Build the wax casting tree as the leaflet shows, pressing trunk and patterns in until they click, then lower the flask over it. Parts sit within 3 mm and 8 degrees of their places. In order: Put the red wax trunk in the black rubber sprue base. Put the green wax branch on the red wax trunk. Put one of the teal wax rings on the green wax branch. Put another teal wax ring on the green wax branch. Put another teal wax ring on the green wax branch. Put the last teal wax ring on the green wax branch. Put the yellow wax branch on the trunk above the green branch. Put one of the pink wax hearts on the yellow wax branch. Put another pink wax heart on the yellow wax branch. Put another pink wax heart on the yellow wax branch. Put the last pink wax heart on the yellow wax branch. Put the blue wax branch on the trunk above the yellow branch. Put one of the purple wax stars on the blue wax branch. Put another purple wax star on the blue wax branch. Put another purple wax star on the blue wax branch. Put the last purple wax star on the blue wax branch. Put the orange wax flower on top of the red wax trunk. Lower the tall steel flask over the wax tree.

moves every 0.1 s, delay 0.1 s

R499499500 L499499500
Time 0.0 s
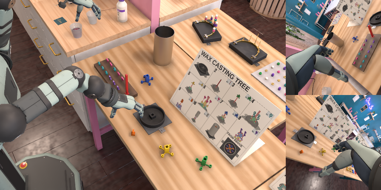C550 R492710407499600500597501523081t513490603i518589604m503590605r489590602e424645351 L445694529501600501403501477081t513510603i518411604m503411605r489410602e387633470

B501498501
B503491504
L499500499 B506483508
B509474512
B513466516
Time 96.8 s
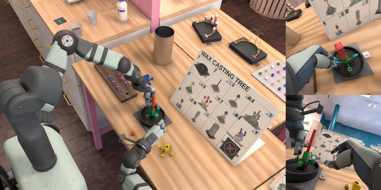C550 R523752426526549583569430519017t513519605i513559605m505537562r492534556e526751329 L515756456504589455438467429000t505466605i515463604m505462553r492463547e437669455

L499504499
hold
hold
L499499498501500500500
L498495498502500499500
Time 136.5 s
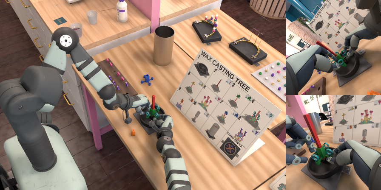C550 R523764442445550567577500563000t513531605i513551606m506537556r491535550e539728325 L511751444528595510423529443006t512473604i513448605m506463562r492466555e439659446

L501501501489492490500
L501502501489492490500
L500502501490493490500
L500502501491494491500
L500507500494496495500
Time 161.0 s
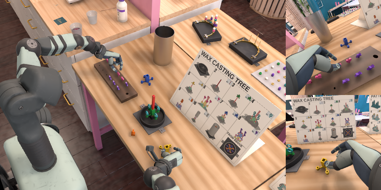C550 R534757398486561578598500517019t513517604i513562605m505537562r491534555e542718292 L477755512528590466420502441006t512474604i513447605m505463562r492467555e396688466

L500499498
hold
hold
hold
R498505503
R497511506499500500500
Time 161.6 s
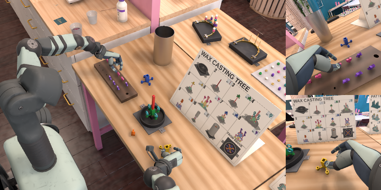C550 R534757398486561578598500517019t513517604i513562605m505537562r491534555e542718292 L477756512528590466420502441006t512474604i513447605m505463562r492467555e396688466

R497515509
R497516511e499515510
R497514511e499515509
R497511508
R498506504
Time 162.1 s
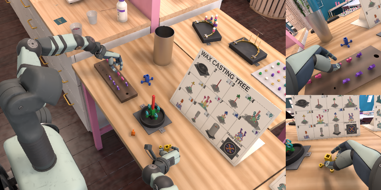C550 R533764404486562577598500518019t513517604i513562605m505537562r491534555e542724297 L477756512528590466420502441006t512474604i513447605m505463562r492467555e396688466

hold
R500500499
Rt500502500i500499500
Rt500505500i500496500
hold
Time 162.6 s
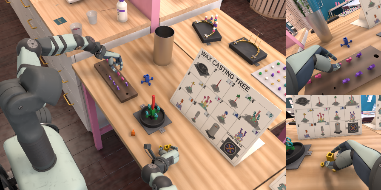C550 R532766405486562577598500517019t513517604i513561605m505537562r491534555e542725299 L477756512528590466420502441006t512474604i513447605m505463562r492467555e396688466

Rt500504500i500496500
Rt500504500i500496500
Rt500504500i500496500
Ri500496500
Rt500503500i500496500
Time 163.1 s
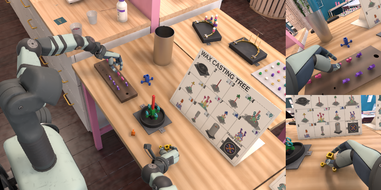C550 R532766405486562577598500517009t513524604i513555605m505537562r491534555e542725299 L477756512528590466420502441006t512474604i513447605m505463562r492467555e396688466

Rt500504500i500496500
Rt500501500i500499500
Rt500504499i501496499
Rt500508497i501492497m500500497r500500498
R500498499t501511496i502489496
R500492499t501510497r500500498
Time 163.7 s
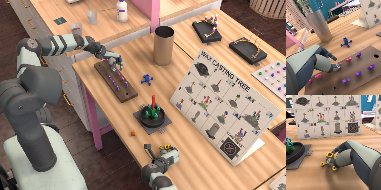C550 R532766405486562577598500517005t513527604i513552605m505537561r491534555e542725299 L477756512528590466420502441006t512474604i513447605m505463562r492467555e396688466

R499484501500499500500t501511497m500500497r500500498
R496475510500497500500i501490497r500500498
R493468519500494500500m500500497r500500498
R491463527500492500500
R491462530500491500500t501510497m500500498r500500498
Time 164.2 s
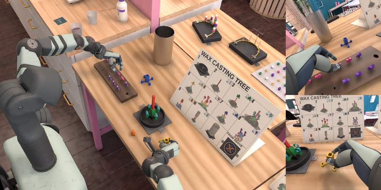C550 R531756410483562577598500522005t513527604i513552605m505537557r491534551e543720304 L477756512528590466420502441006t512474604i513447605m505463562r492467555e396688466

R490462530500491500500e500480530
R490461529500491500500m500500498r500501498e499479528
R490460529500491500500e496478527
R490459529500490500500e495480526
R490463531500490500500m500501498r500501498e493482527
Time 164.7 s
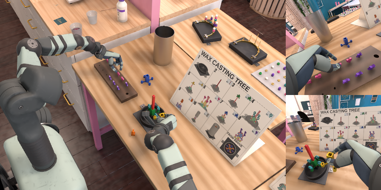C550 R526738425471562573593500536005t513527604i513552605m506537554r491535549e543707320 L477756512528590466420502441006t512474604i513447605m505463562r492467555e396688466

R489467533500491500500
R489473534501492499500
R490482532501492499500
R493494521501495500500
R496503510500498500500
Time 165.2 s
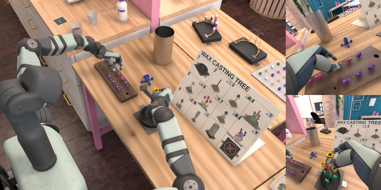C550 R520721445459562566585500553005t513527604i513552605m506538552r491536547e538699335 L477756512528590466420502441006t512474604i513447605m505463562r492467555e396688466

R499505502
hold
R500500498501500500500
hold
hold
